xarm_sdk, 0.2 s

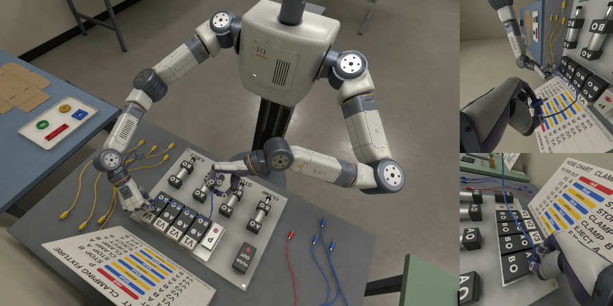R 651 -181 65, -24 25 -94, 64 76 4, 1, tips 18 35 123, 16 57 125, 6 45 63, -10 43 56, -22 42 51. L 574 42 257, 80 -7 -59, 8 100 0, 2, tips 19 -36 107, 19 -60 107, 6 -46 63, -11 -43 56, -22 -42 51. Base. Camera 814 211 897, -51 -26 -82, -50 87 3
right.set_servo_cartesian([651.0, -181.0, 64.6, 177.3, -20.0, 140.9])
right.set_gripper_position(11)
right.move_thumb(18.1, 34.6, 123.4)
right.move_index(16.2, 56.5, 125.3)
right.move_middle(6.5, 45.1, 62.7)
right.move_ring(-9.9, 43.0, 55.8)
right.move_little(-21.7, 41.5, 51.0)
left.set_servo_cartesian([573.8, 42.0, 257.1, -179.8, 53.6, 175.3])
left.set_gripper_position(18)
left.move_thumb(19.2, -35.6, 106.5)
left.move_index(18.7, -59.6, 107.0)
left.move_middle(6.2, -45.5, 62.8)
left.move_ring(-10.6, -43.0, 55.6)
left.move_little(-21.9, -41.7, 50.9)
base.move(0.0, 0.0, 0.0)

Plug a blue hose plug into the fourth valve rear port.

right.set_servo_cartesian([648.7, -183.3, 47.6, 178.4, -20.0, 140.6])
right.set_gripper_position(2)
right.move_thumb(18.1, 62.7, 111.4)
right.move_index(22.0, 26.7, 110.3)
right.move_middle(6.4, 45.1, 62.5)
right.move_ring(-10.0, 42.4, 56.0)
right.move_little(-21.2, 41.1, 51.3)
left.set_servo_cartesian([576.8, 41.3, 255.5, -179.9, 53.4, 175.3])
left.set_gripper_position(0)
left.move_thumb(20.0, -42.6, 103.8)
left.move_index(19.8, -52.5, 103.4)
left.move_middle(6.3, -45.5, 62.9)
left.move_ring(-10.8, -43.2, 55.3)
left.move_little(-21.4, -41.6, 51.1)
base.move(0.0, 0.1, 0.0)
